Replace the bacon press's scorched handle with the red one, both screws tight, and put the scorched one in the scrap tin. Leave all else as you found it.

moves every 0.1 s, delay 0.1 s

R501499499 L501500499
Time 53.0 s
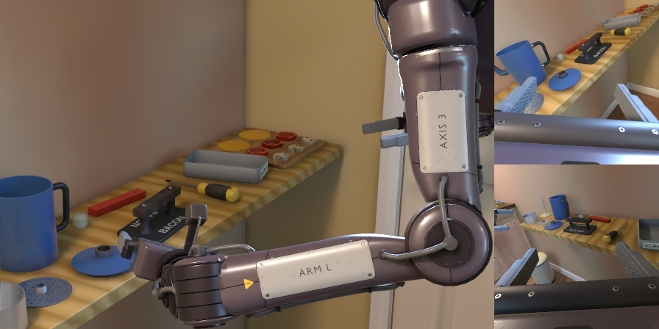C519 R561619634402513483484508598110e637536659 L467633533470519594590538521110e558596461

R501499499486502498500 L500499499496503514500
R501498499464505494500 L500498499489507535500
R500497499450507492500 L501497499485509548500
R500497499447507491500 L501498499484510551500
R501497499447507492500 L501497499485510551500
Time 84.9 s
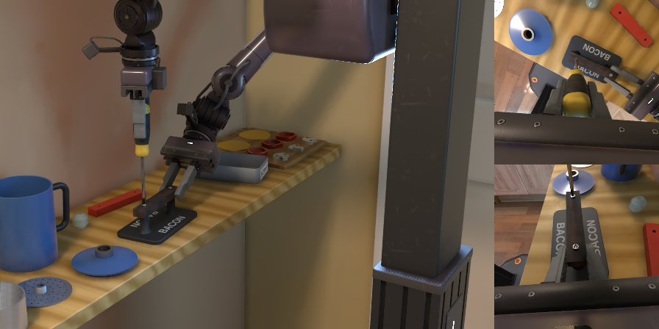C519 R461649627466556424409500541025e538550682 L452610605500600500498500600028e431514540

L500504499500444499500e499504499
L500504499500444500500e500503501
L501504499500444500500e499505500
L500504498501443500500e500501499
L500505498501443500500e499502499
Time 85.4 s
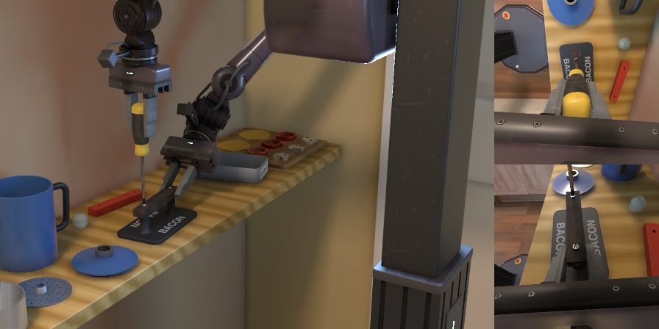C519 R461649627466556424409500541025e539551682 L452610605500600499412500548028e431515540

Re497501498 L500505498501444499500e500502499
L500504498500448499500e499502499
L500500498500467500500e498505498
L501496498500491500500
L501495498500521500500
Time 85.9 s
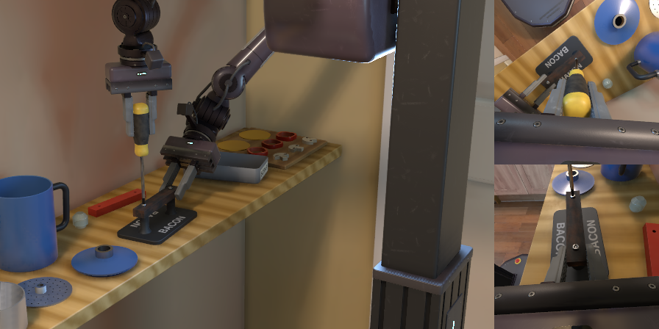C519 R461649627466556424409500541025e539551682 L451610605500600500408500461028e431515540

L501496499501544500500
L502498499501553500500
L502499499500554500500e502487505
L502499499500555500500
L501499499500555500500
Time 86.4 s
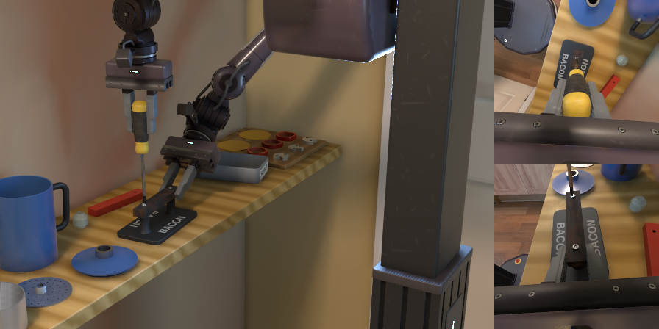C519 R461649627466556424409500541025e539551682 L452609605500600500406500533028e431510540

L501499498500555500500e503487506
L501499498500555501500
L502499498501555500500e504484505
L502500498501555500500
L501499498500555500500
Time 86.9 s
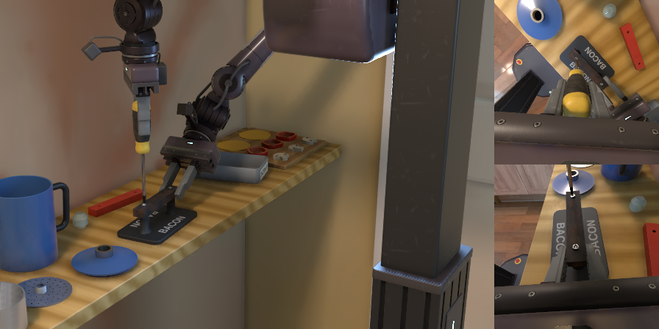C519 R461649627466556424409500541025e539551682 L452609605500600500482500598028e433503543

L500499498500555500500
L500499498500555500500e506486507
L500499497500555500500
L500499497501555500500e509484509
L500500497501555500500
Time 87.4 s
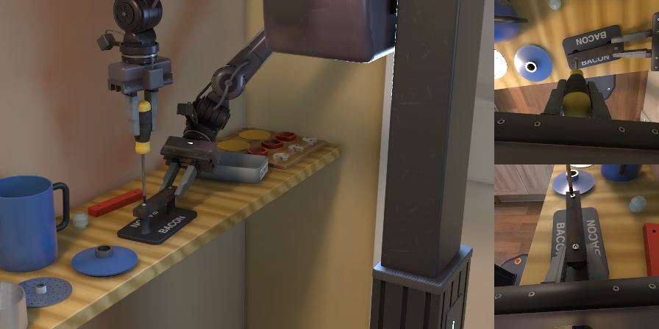C519 R461649627466556424409500541025e539551682 L452609605500600500576500565028e436495546

L500499498500555500500e503496504
L500499498500555500500e499503500
L499500498500555500500e500501501
L499500498500555500500e499502500
L499499499501555500500e500500500
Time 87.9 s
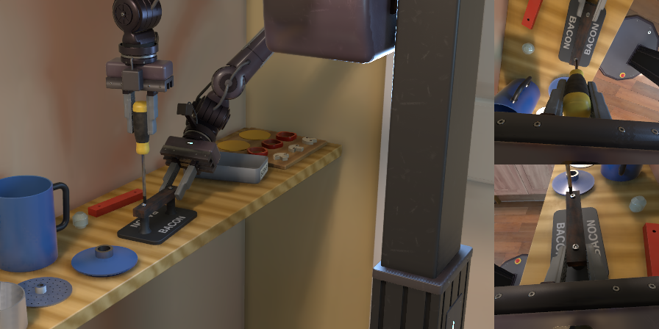C519 R461649627466556424409500541025e539551682 L452609604500600500594500466028e438491548

L500499499501555500500e500500500
L500499499500555500500e499503500
L499500499500551500500e499503501
L500504499500532500500
L501508498
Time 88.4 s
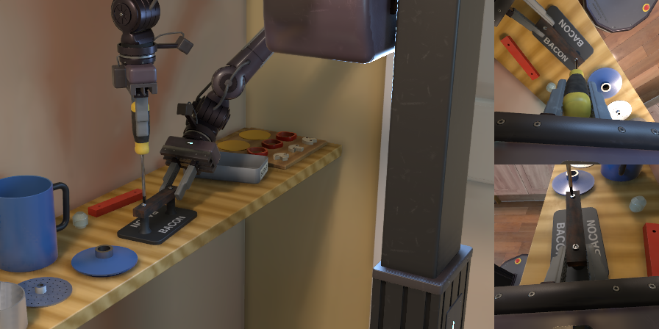C519 R461649627466556424409500541025e539551682 L451609604500600500521500402028e438491548

L501506498
hold
hold
L501505498500477500500
L501505498500453500500
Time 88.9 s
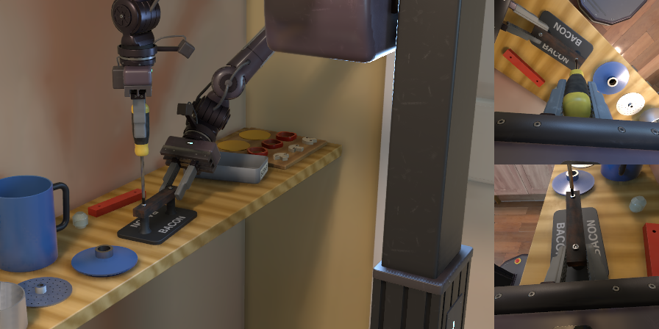C519 R461649627466556424409500541025e538551682 L451610605500600500511500401028e438491549

L501505497500445499500
L501504497501444499500
L502504497501444500500
L502504498500444500500
L502504498500444499500
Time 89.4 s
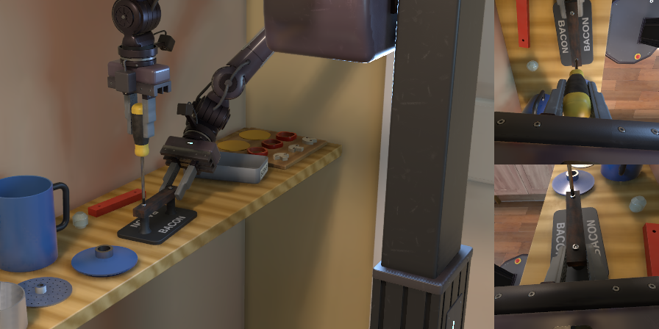C519 R461649627466556424409500541025e538551682 L451610604500600500588500452028e434500544

L502504498500444499500e496515495
L502504498500444499500
L502504498500444500500
L502504499500444500500
L501504499501443499500
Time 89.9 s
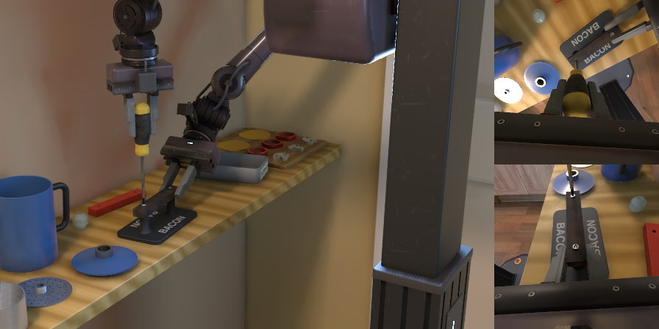C519 R461649627466556424409500541025e539551682 L452610605499600500586501552028e432508542

L501504499501443499500
L501504499501444499500e498514496
L501504499500444499500e499506499
Re498502499 L501504499500444499500e500503501
L501504499500444500500e500506500
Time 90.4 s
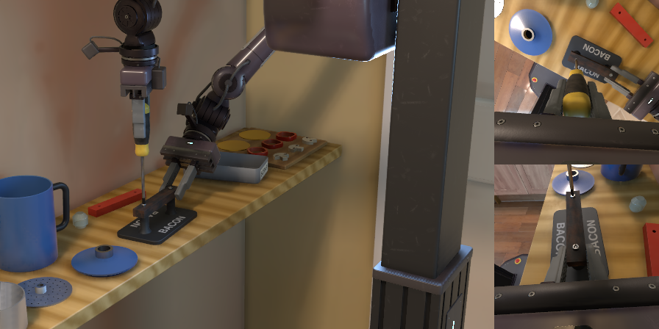C519 R461649627466556424409500541025e538550682 L452610605500600500498500600028e431514540

L501504499500444500500e500503501
L500504499501444499500e499504499
Re496498497 L500504499501444499500e500501500
Re497499499 L500504498501443499500e500503500
Re498501501 L500504498501444500500e500503500
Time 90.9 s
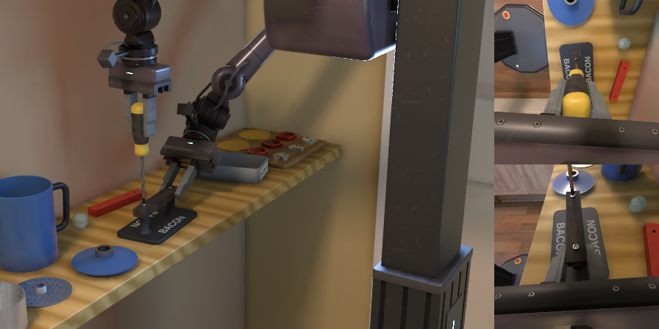C519 R461649627466556424409500541025e538550682 L451610605500600500412500548028e431514540

L500504498500444500500e500502500
L500504498500447500500e499507499
L500500498501467500500e498509496
L500496498501492500500
L501495499500520500500
